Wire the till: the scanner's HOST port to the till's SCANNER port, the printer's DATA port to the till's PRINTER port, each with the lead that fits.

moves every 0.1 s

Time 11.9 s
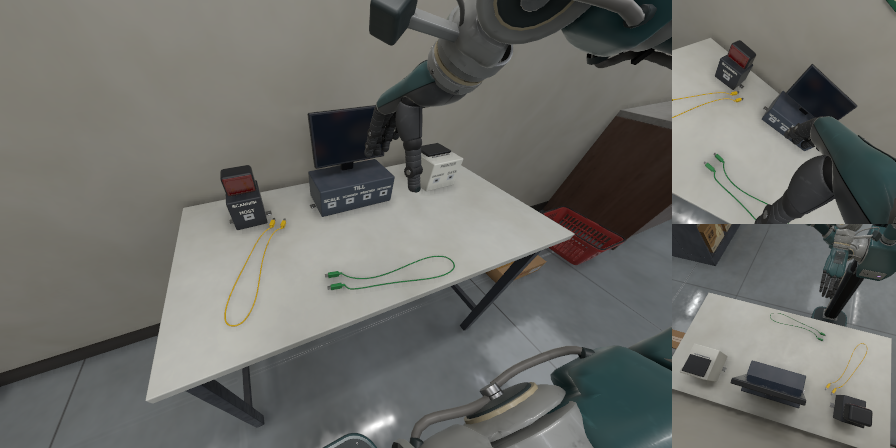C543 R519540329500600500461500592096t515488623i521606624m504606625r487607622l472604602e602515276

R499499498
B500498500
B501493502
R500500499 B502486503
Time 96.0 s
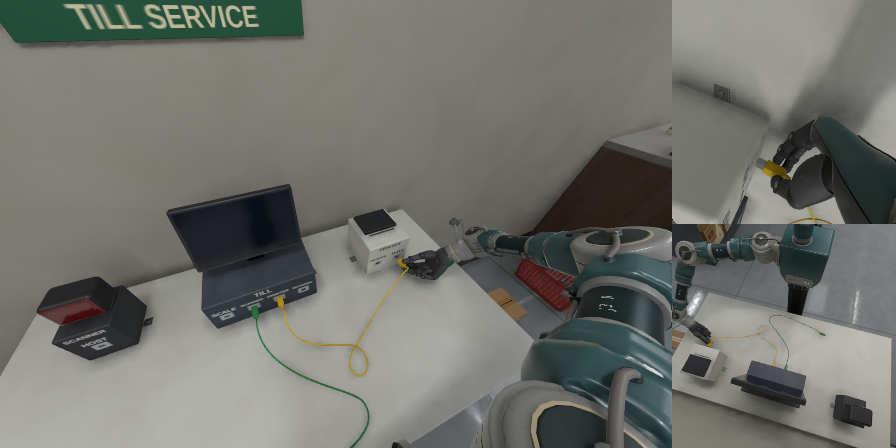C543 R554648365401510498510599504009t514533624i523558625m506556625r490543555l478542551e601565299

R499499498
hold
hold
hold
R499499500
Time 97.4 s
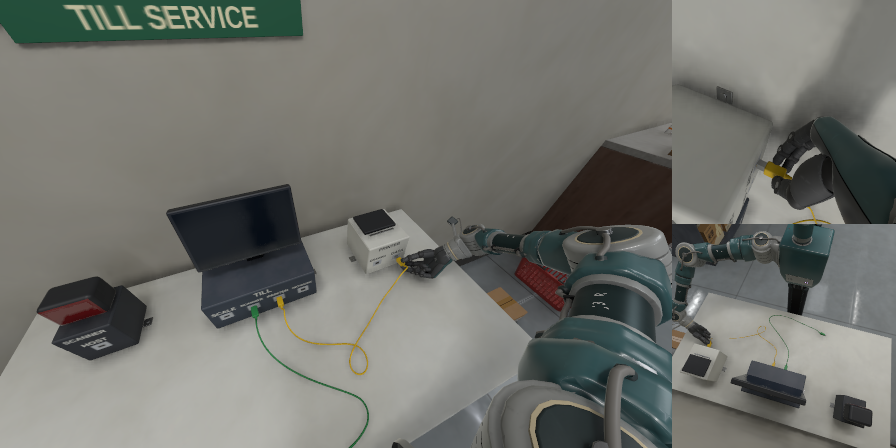C543 R553648367401510497510599504009t513533624i523558625m506556625r490543555l478542551e599566301

R499498497t504517495
R501498493
R501498493
hold
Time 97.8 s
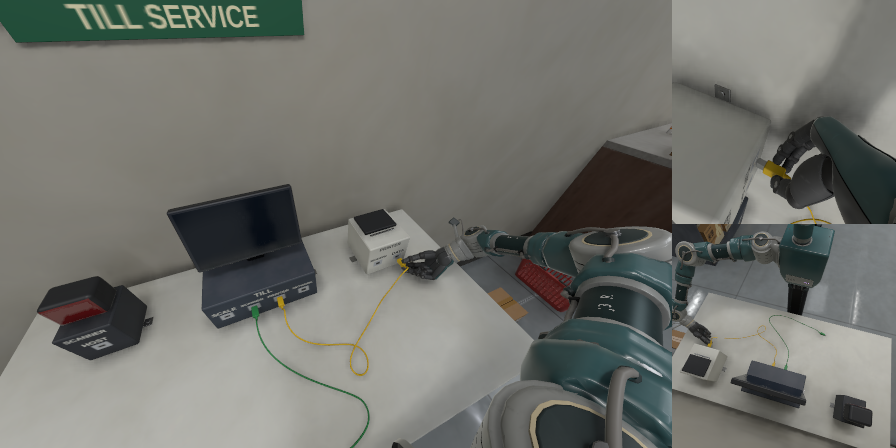C543 R554648365401510498510599504009t514533624i523558625m506556625r490543555l478542551e601565299

hold
hold
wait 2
R500499498
hold
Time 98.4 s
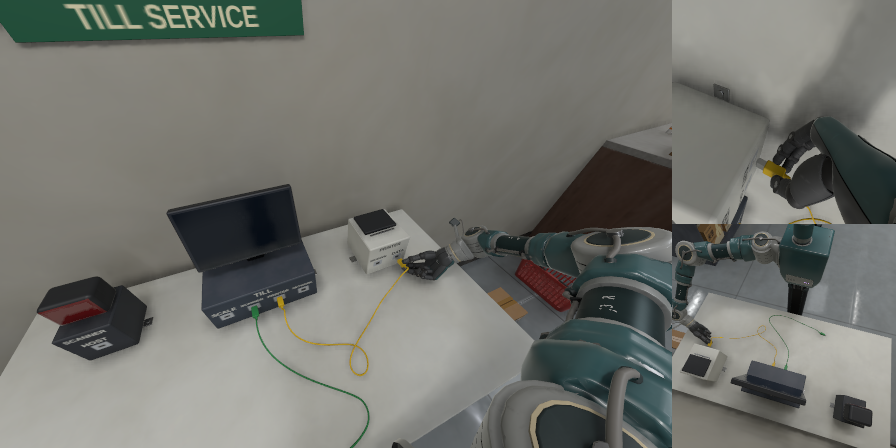C543 R554648365401510498510599504009t514533624i523558625m506556625r490543555l478542551e601565299

hold
hold
R499498500
R499498502
R498498503
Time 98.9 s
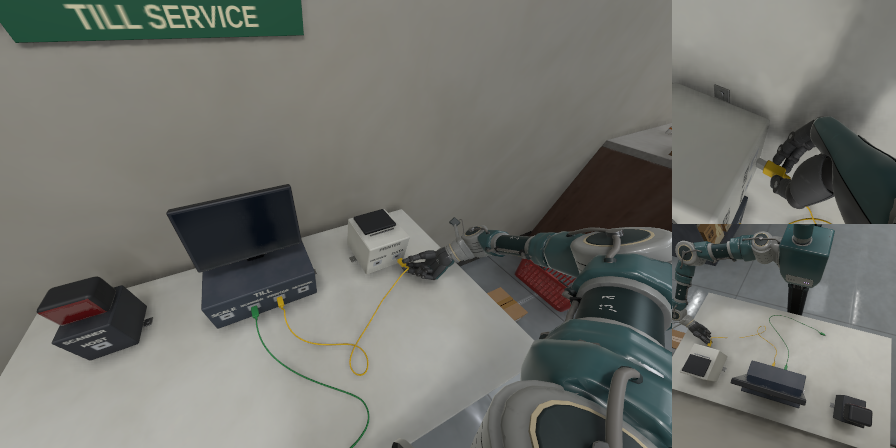C543 R554648365401510498510599504009t514533624i523558625m506556625r490543555l478542551e601565299

R498499502
R497499502
R497499502
hold
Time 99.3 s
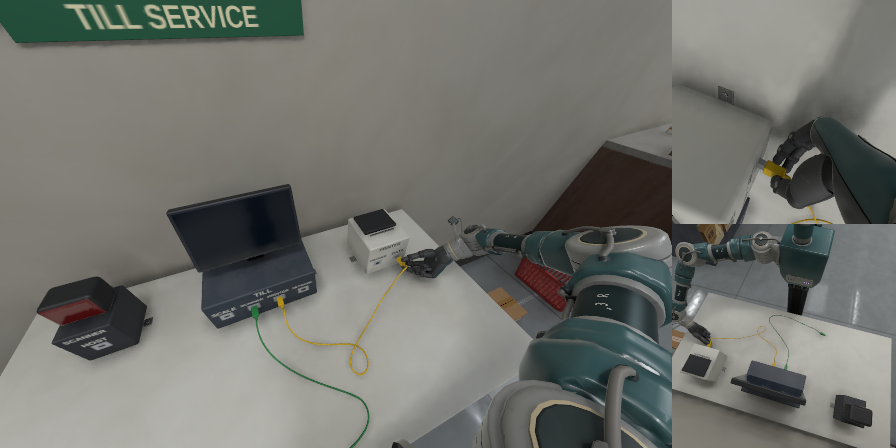C543 R553648367401510498510599504009t514533624i523558625m506556625r490543555l478542551e600566300

hold
hold
R498500501499500503500t504526489i499488495m499487493r500500501
R498501501498500505500t505532486i498485494m499484492
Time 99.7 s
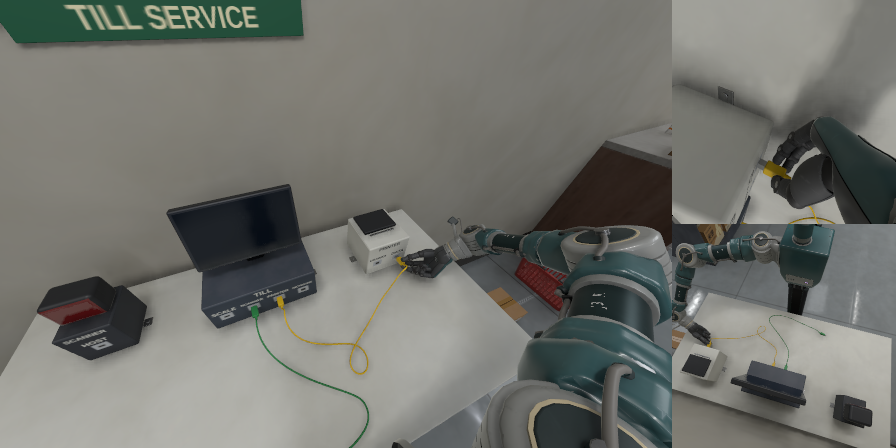C543 R553648367400508497508600503008t514533624i524557625m505556625r490543556l478542551e599566301

R498500501498500505500t505533485i497484493m499483491
R498499501499500504500t506533485
R498498501r500500499
R497498502501500499500
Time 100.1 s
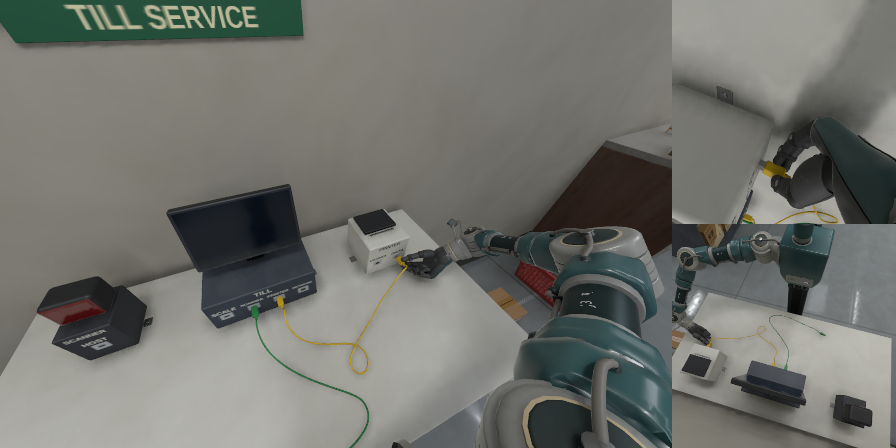C543 R553648367400503497503600501008t514533624i522557625m509555625r490543556l478542551e597569302

R497498503
R497497503501501498500m496482490
hold
hold
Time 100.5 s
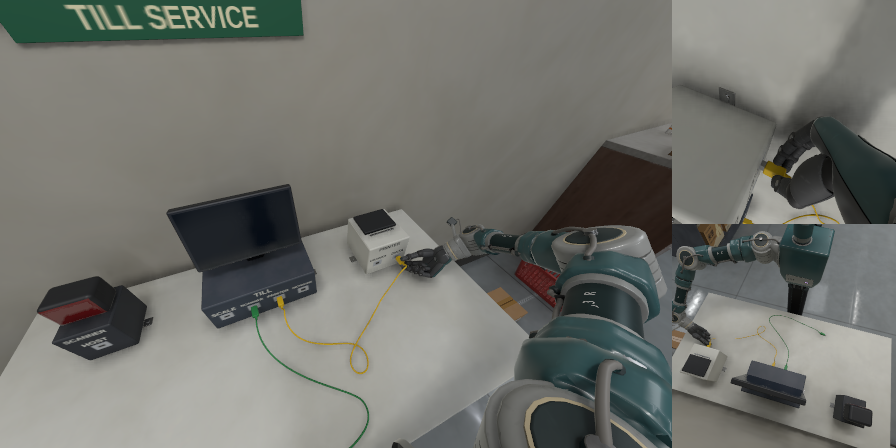C543 R553648368400506497506600502008t513533624i522557625m506556625r490543556l478542551e597568302

hold
R497498502
R496499504
R495498505
R495497505
R495496506
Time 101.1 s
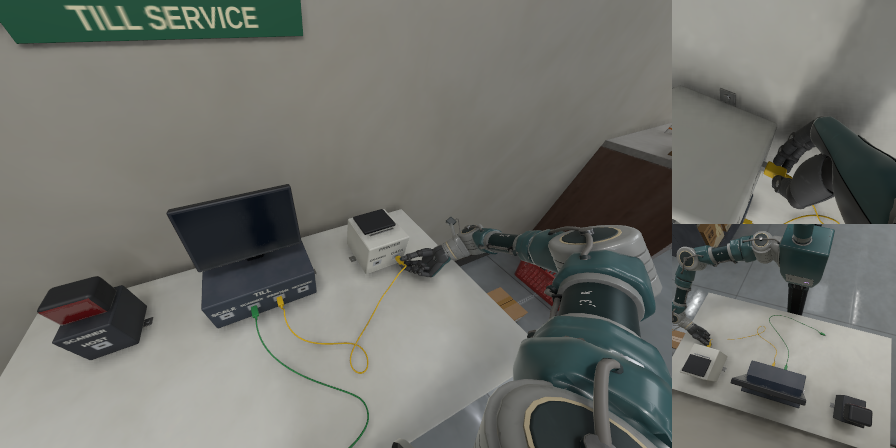C543 R552648369400506497506600502008t513533624i522557625m506556625r490543556l478542551e597568303

R494496507t508533484i499485494
R493495508
R492494509
R491494510501501501500t506533485i497484493m499483491
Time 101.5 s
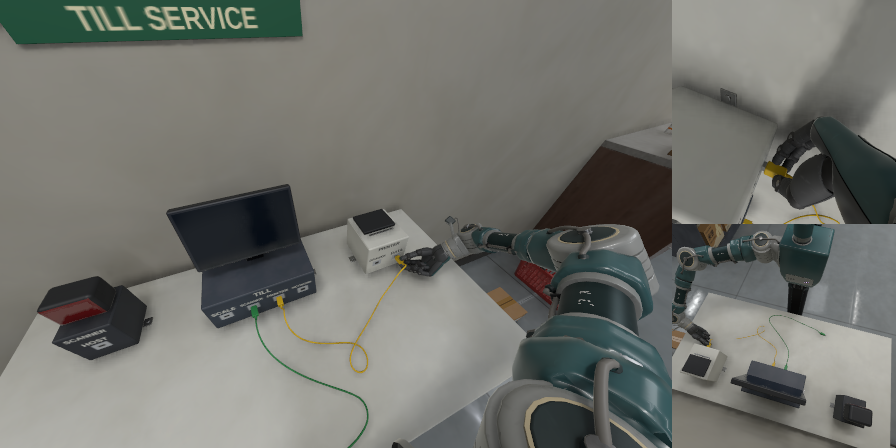C543 R552648369400507497506600501008t513534624i523557625m506556625r490543556l478542551e596568304

R491494510501501502500
R491495510
R492496509500501502500
R493495509
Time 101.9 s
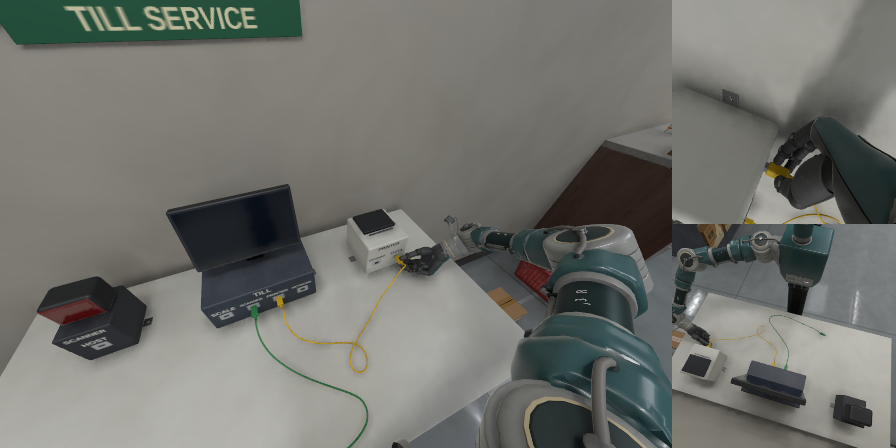C543 R552648370400505497505600500008t510534623i522558625m503557625r490543556l478542551e595569305

R494495508501501502500
R494497506502501501500
R495499504
R496499501501501500500
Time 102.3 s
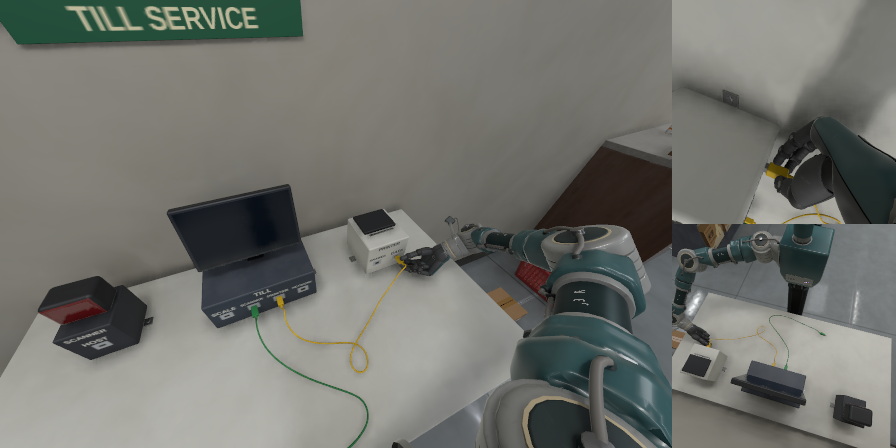C543 R552648370400505497505600501008t510534623i522557625m502557625r490543556l478542551e595569305

R496500500501501499500
hold
R497499501
hold
hold
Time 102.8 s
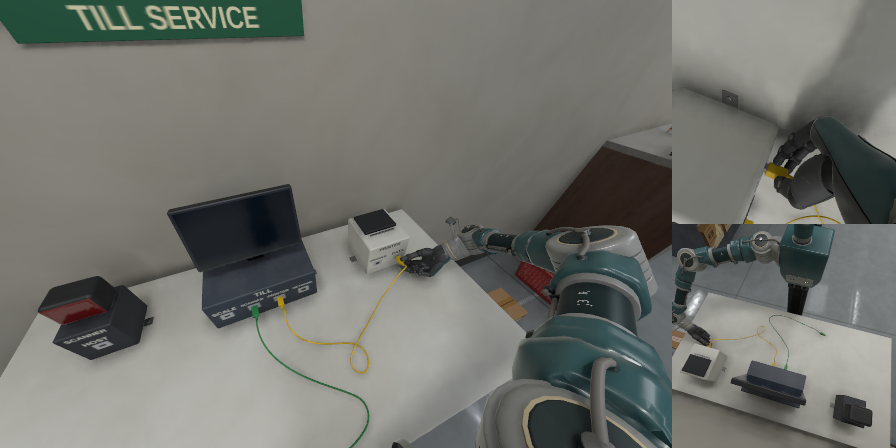C543 R552649369400506497506600502008t510534623i522557625m503556625r490543556l478542551e596569304

R498498500t504518494i500492497m502490496
R499498498t499500500i500499500m500499500
Rt500499500i500501500m500501500
Rt500499500i499502500m499501500
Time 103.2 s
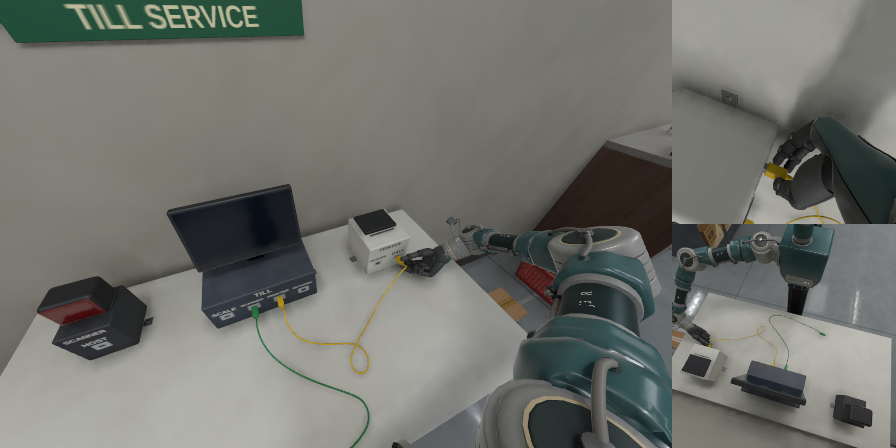C543 R553649369400506498506600502012t510531624i522558625m503558626r490543556l478542551e597569303

R499497498500499499500t500499499m499502499
R499496497500497498500t500498500i500502500m499502500
R498496497500497498500t502495500i500507500m500507500r500498504l500499503
R498497497500497498500t504496501i501508500m503508500
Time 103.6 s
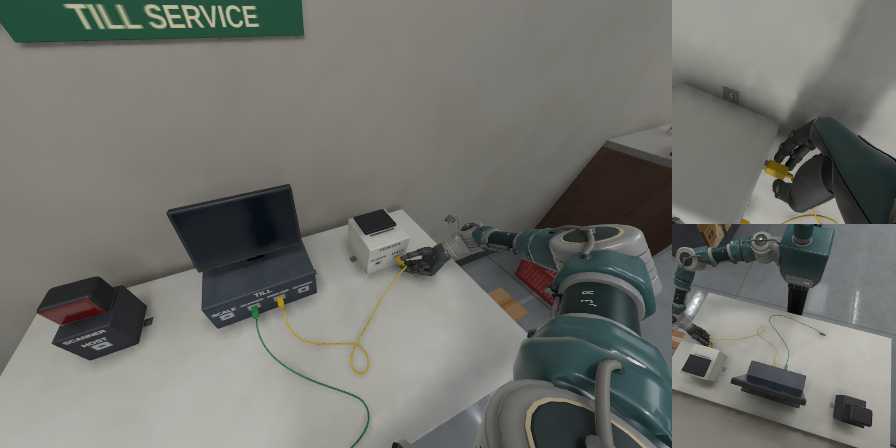C543 R552648368400508494508600502020t511528624i522564625m502563626r490542558l478541552e597568303

Rt504498501i501506500m503506500r500498507l501498506
Ri501501500m503502499l501499503
Rt502501500m502499500r500500504
Rr500500502l500500502
Rr500500502
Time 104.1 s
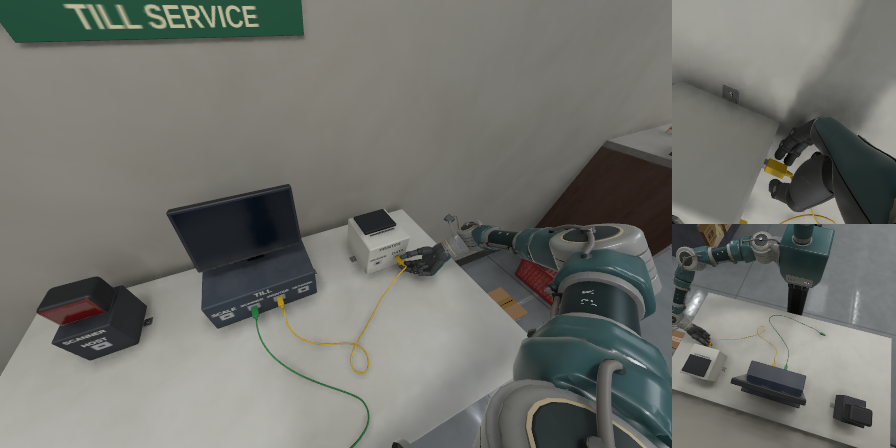C543 R552648368401508493508600502023t515528624i523566625m506566625r490541564l478540557e597568303

Rr500500502
R498499498l500500502
hold
hold
R499498499
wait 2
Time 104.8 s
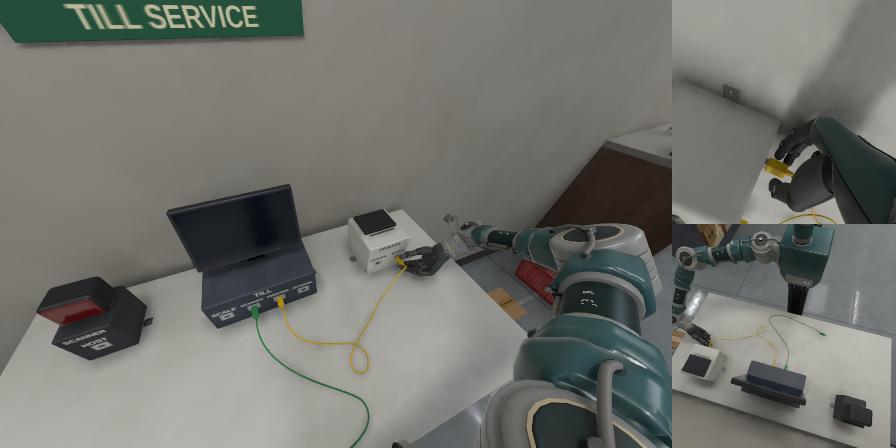C543 R552648368401508493508600502023t515528624i523566625m506566626r490541566l478540559e597568303

Rt500504500i501496500m500495500
R499500498
Rt500504500i500496500m500494500
Rt500504500i500495500m500494499
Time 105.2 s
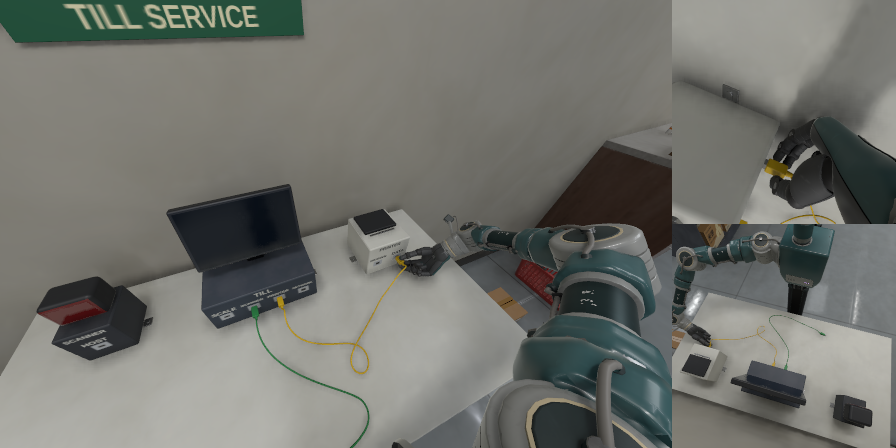C543 R552648368401508493508600502014t515532624i524562625m506561626r490541566l478540559e597568303

Rt500504500m500499499
Rt500504500i500495500
Rt500503499i499498499m500497499
Rt501509497i499495498m500493498r500500498l501500499
Rt502516494i498492496m499490496r500500497l501500497
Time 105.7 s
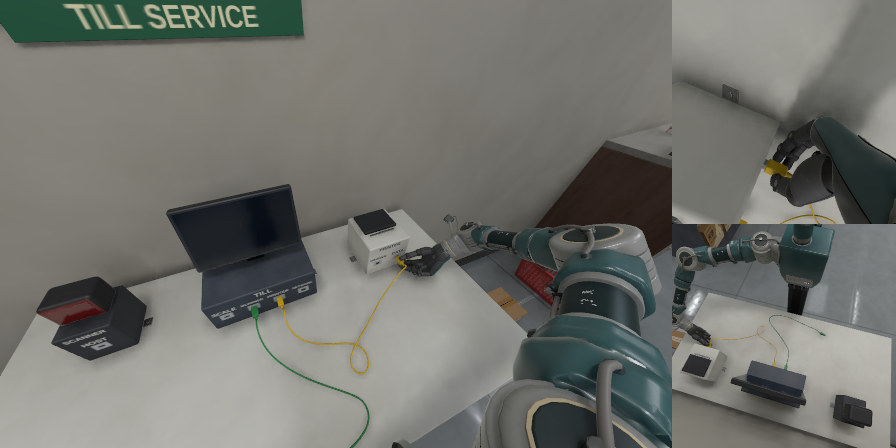C543 R552648368401508493508600502010t515535624i524560625m507559625r490541565l479540559e597568303

Rt502517494i498491497m499490496
Rt502517494i498491497r500500497
R499500499r500500497l501500498
Rl501501498
Rt502517494r500500497l500501498
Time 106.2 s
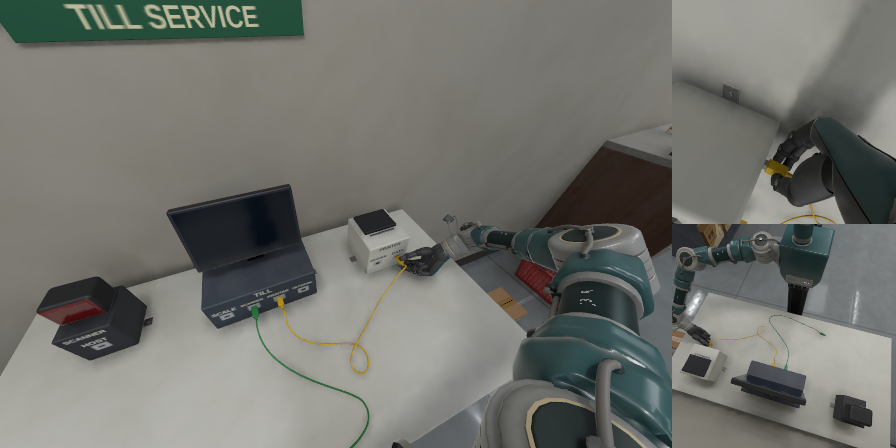C543 R552648368401508493508600502009t515535624i523559625m506559625r490541560l479540555e597568303

hold
Rr500501497l500500498
hold
Rl500501498
Rr499501498
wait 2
R498499500t503527488i498487495m499486493r500501500
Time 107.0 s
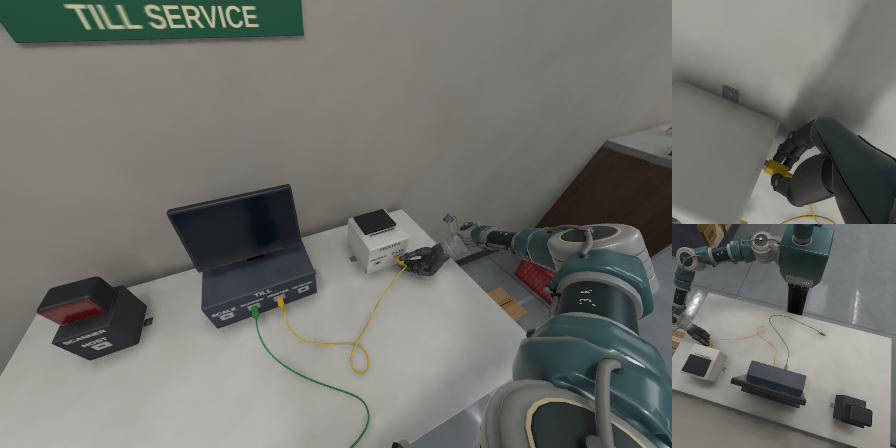C543 R552648368401508493508600502009t515535624i523559625m506558625r490542556l478542552e597568303

R497499502t505536481i497482492m499481490
R496498504t505537480
R496497505t506536481i498481492l500500499
R495496506m499480490
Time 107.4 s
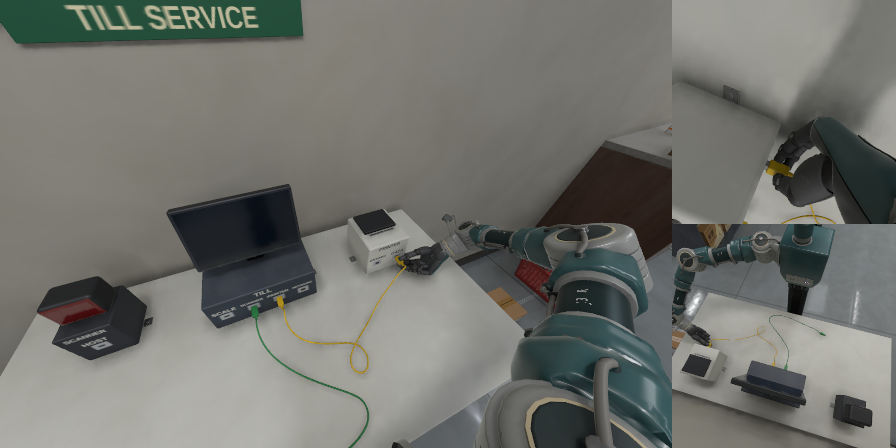C543 R551648369401509493509600501007t513536623i523559625m506559625r490543556l478542551e595568305

R494495507
R493494508501501501500
R493493509
R492493510
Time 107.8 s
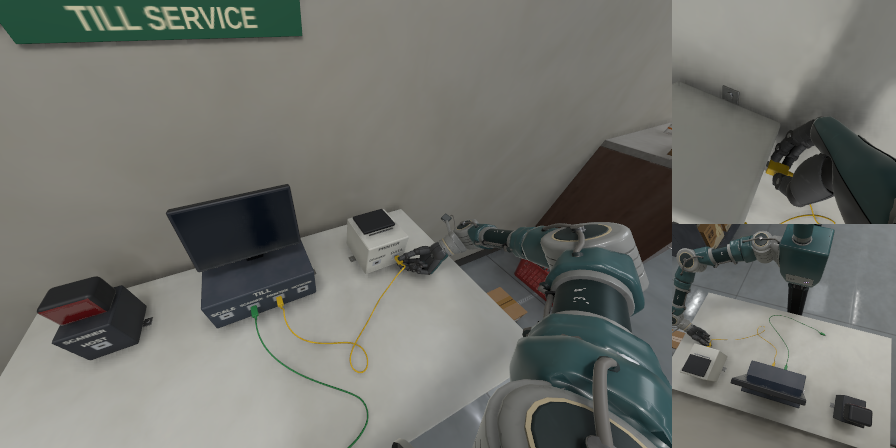C543 R551648370401509492509600500007t513536623i526558625m507559625r490543556l478542551e594569305

R491493511502501502500
R493494509501501503500
hold
R494494509
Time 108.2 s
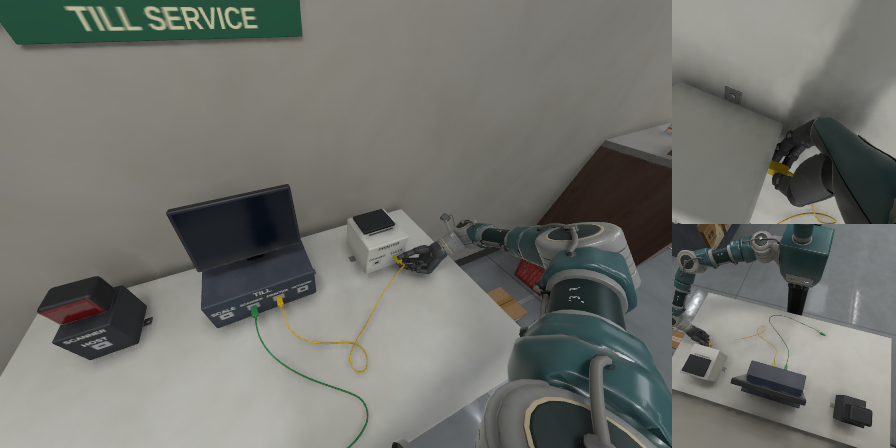C543 R550648370401508492508600499007t514536624i526558625m507559625r490543556l478542551e593569307

hold
R495496507
R496498505
R497499502503501500500
R498499501
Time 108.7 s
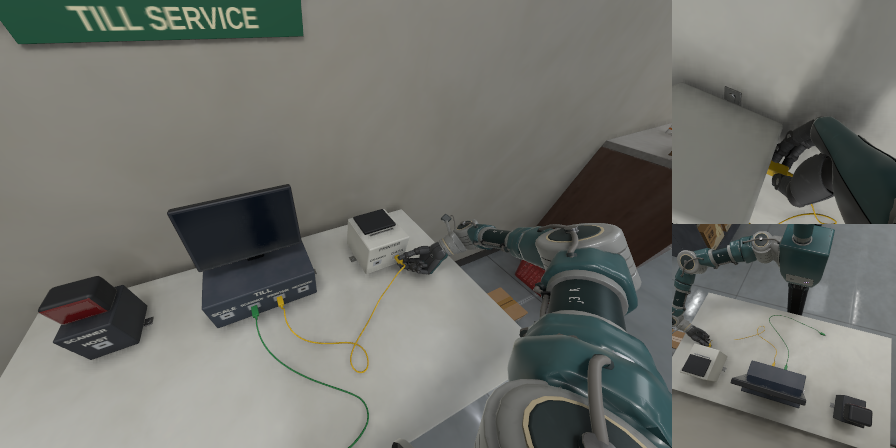C543 R551648370401507492507600500007t514536624i526557625m507558625r490543556l478542551e594570306

R498499501
hold
Rt506537480i494484493m498482490r500500499
hold
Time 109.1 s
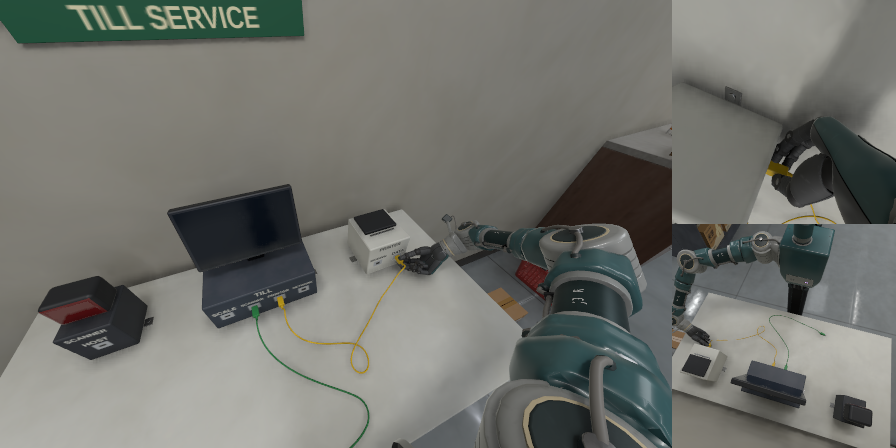C543 R551649370401508493508600502007t513535624i526557625m505558625r490543556l478542551e595569305

hold
R499499497
R500499495i496482492m505482490
hold
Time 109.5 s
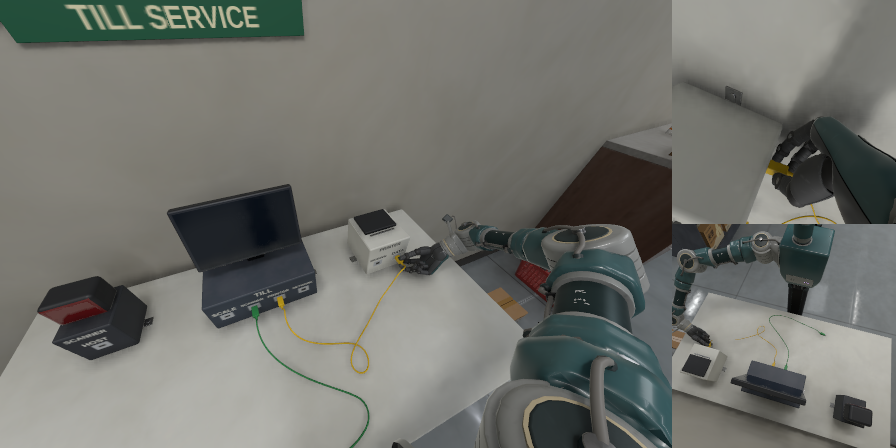C543 R552648369401508493507600502006t514536623i524559625m501556624r490543556l478542551e596569304

R500500497
hold
hold
R500498501t503536482i497481492m499482491
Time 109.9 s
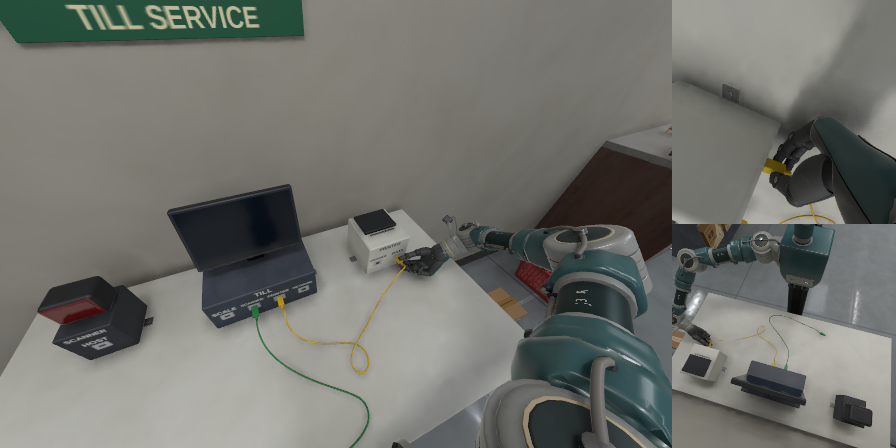C543 R552649369401507493507600502006t518536624i523558625m506557625r490543556l478542551e596569304

Rt501527489i499487495m500488494r500499502l500499501
R500497502t498507497i501499498m500501498r500498506l501499503
Rt496492500i502508500m499509500r500497507l501498507
R504497503t496490500i500509500m500511500r500499507l501499505
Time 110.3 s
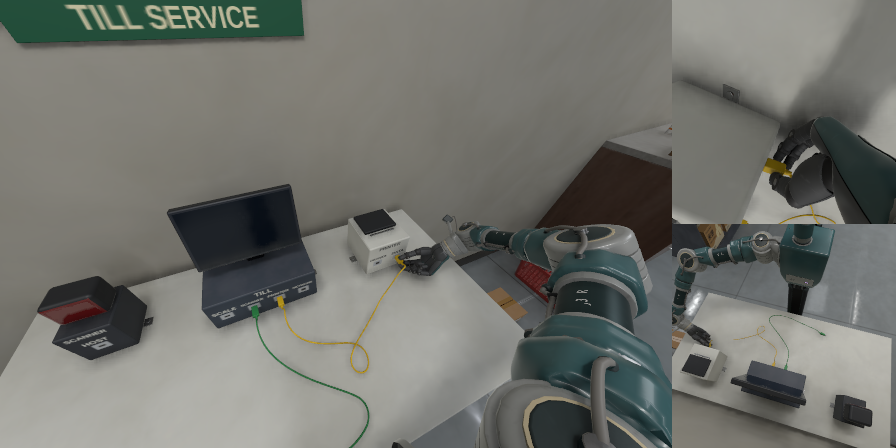C543 R552648369401508493507600502014t516533623i524563625m506562624r490540562l479540555e596569304

R509497502t497489501i500508501m500510501e497500503
R514496499t499494501i500503501m500505501r500501503l500500502
R518495498t500499500m500504501r500500502
R522494495t500501500i500499500m500502501l500500502
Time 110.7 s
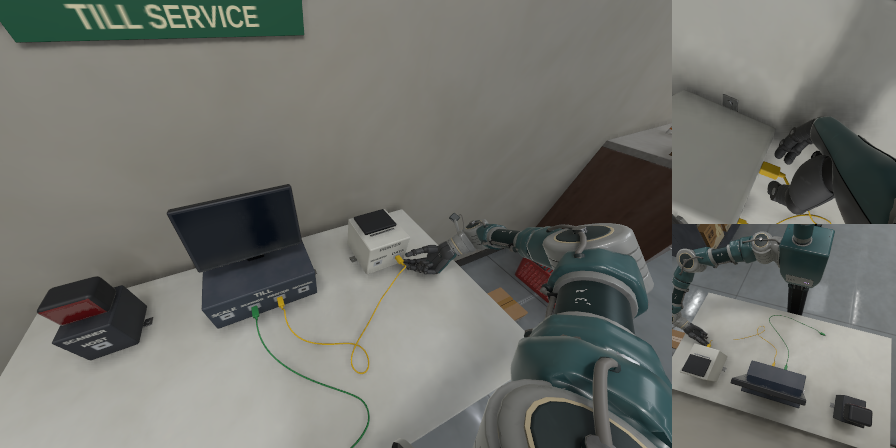C543 R558647369401508493508600502028t515525624i524568626m506569625r490540566l478539558e596569304

R523493491m500499500
R522491486
R517491483
R509493487m500499500
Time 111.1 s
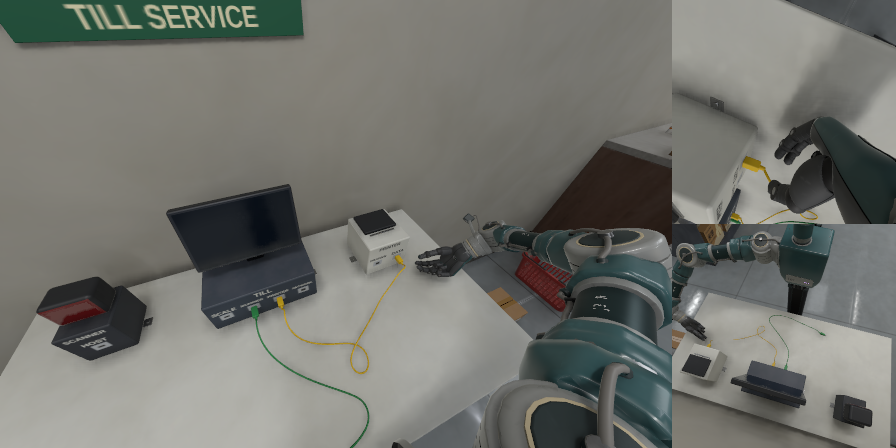C543 R566644364401508493508600502027t515526624i523567626m506568625r490540566l478540559e600567300

R503496494
hold
R499499499
R499497498
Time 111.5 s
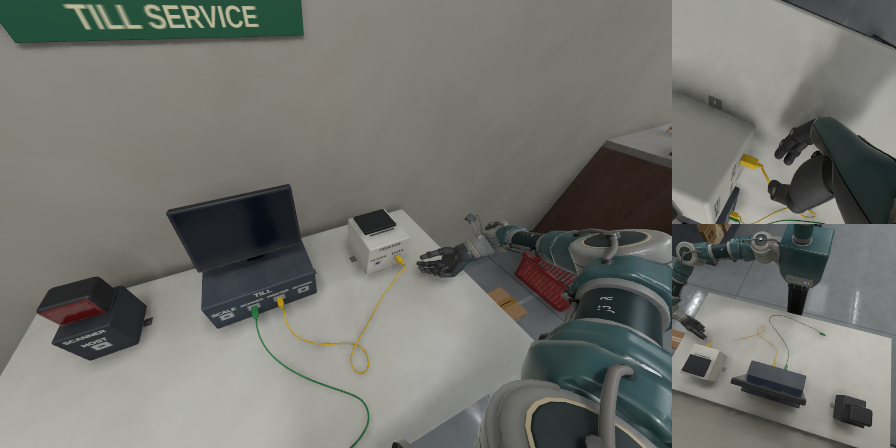C543 R567644364401508493507600502026t515526624i523567626m506568625r490540566l478540559e601566298

R500486496
R501473494
R501465493
R502467493
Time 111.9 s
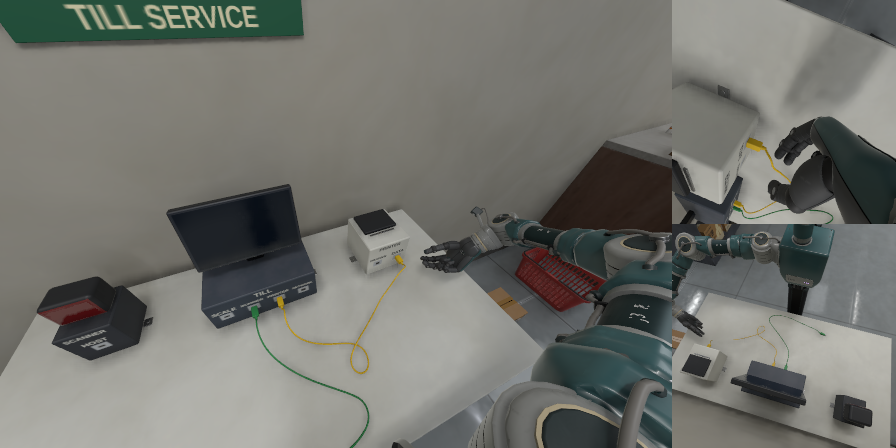C543 R567633362401508493508600502026t515526624i524567626m506568625r490540566l478540559e605562293

R501479495
hold
hold
R498499499
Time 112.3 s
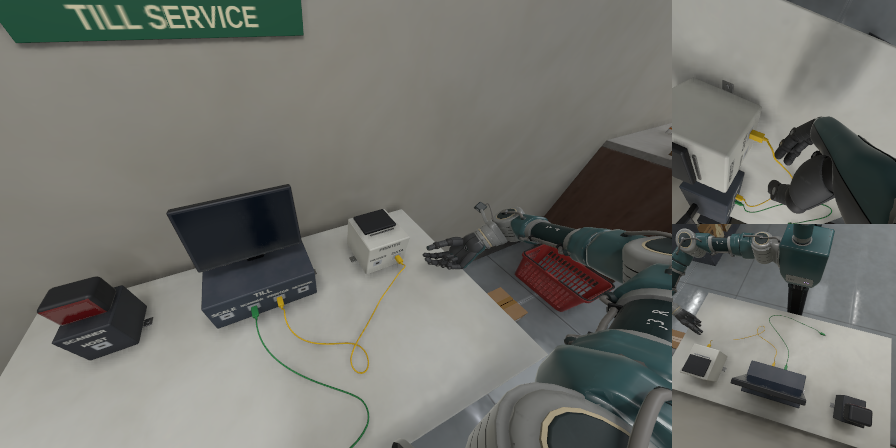C543 R568630362401508493508600502026t515526624i523567626m506568625r490540566l478540559e607561290

B499501500
B493502500
B480505500
B465509499
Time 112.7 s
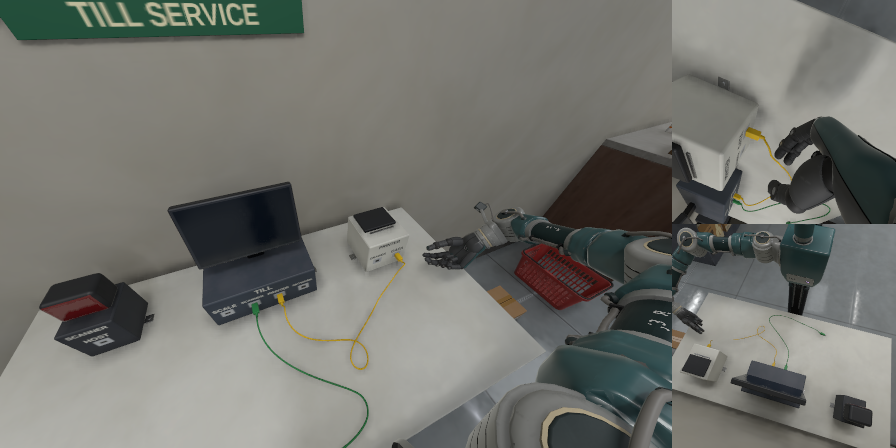C543 R568630361401508493508600502026t515526624i524567626m506568625r490540566l478540559e608561288

B452513499
B444515499
B440515499
R499500500 B441515499
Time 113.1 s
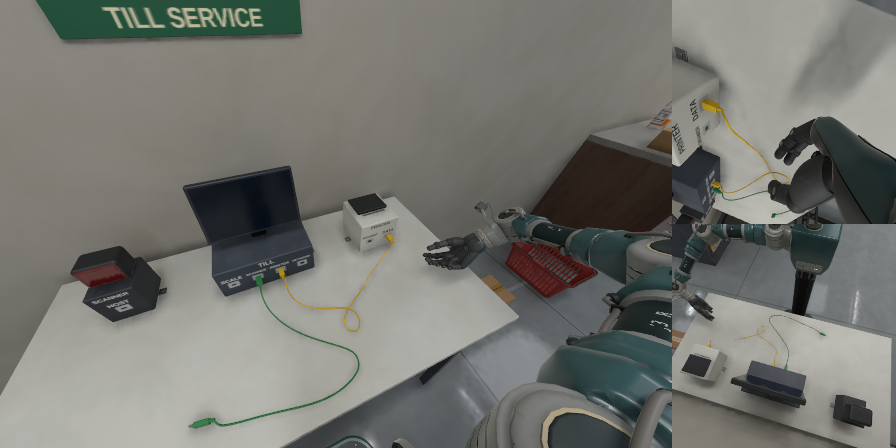C543 R568630362401508493507600502026t515526624i524567626m506568625r490540566l478540559e607561293

B447514499
B456512500
B468508500
B482504500
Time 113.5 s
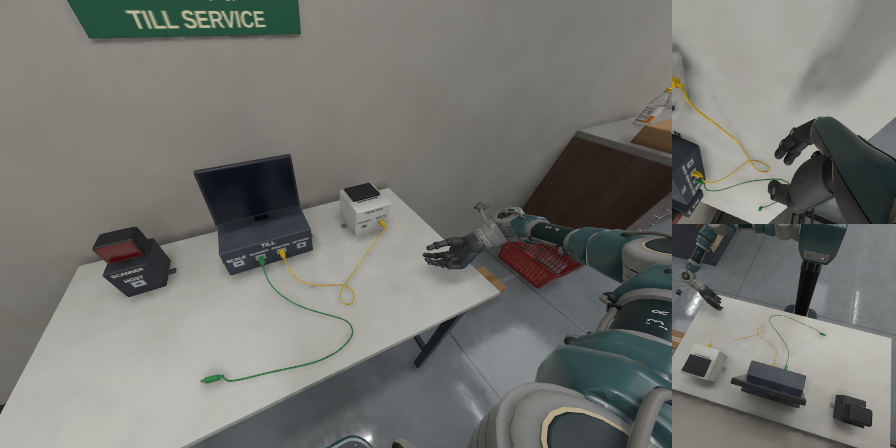C543 R568630362401508493507600502026t515526624i524567626m506568625r490540566l478540559e607561293

hold
hold
hold
hold
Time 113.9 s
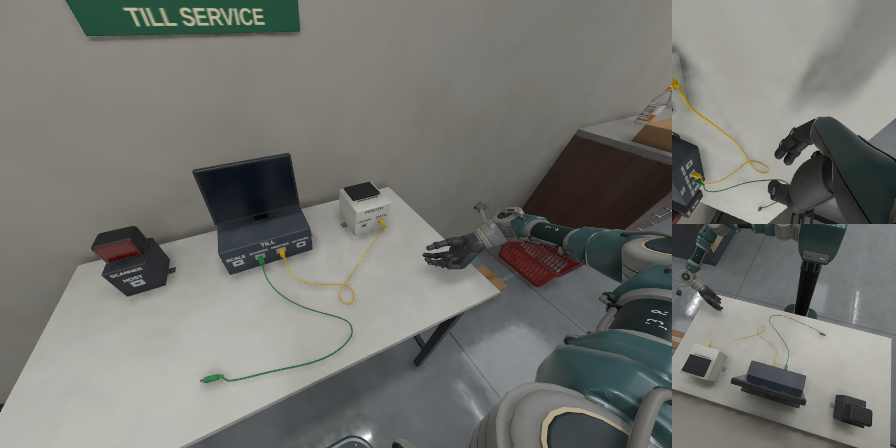C543 R568630362401508493508600502026t515526624i524567626m506568625r490540566l478540559e607561290

hold
hold
hold
hold
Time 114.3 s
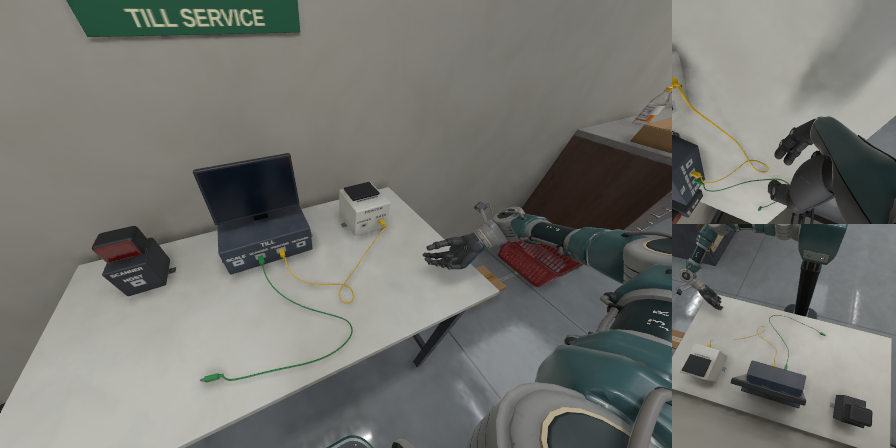C543 R568630362401508493508600502026t515526624i524567626m506568625r490540566l478540559e607561290

hold
R479498488502496496500
R458497477503493493500
R446496471505490490500
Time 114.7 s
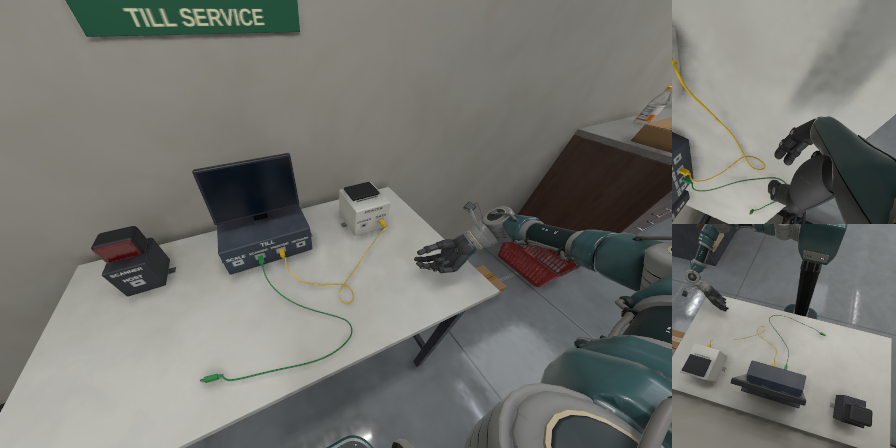C543 R557630356402514487514599505026t515526624i524567626m506568625r490540566l478540559e609560286

R447497472506489489500
R448497474507487488500
R450497475508487488500
R451497475508486488500
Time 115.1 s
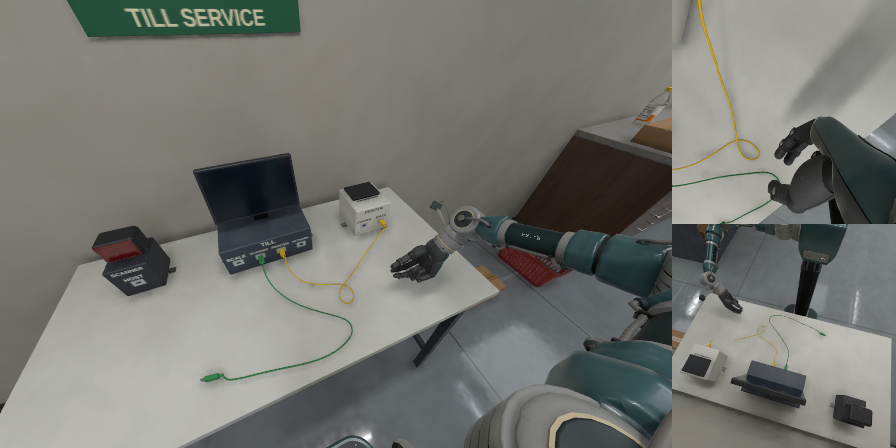C543 R537630345409532473528594519026t515526624i524567626m506568625r490540566l478540559e611559284

R453497475509486488500
R455497477510486488500
R457498478510486489500
R458498478511486490500
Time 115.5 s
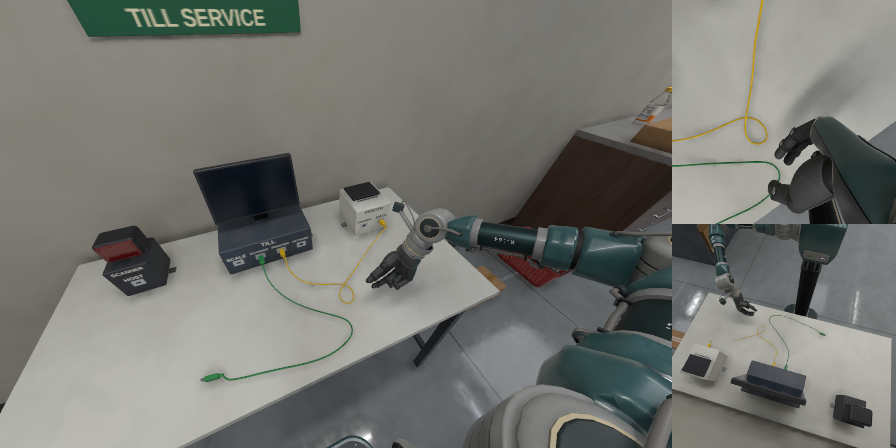C543 R520630336423551462537585538026t515526624i524567626m506568625r490540566l478540559e608559290

R458498478511487490500e485497525
R459498478512487490500e482495528
R459498478512486491500
R460499478512486492500
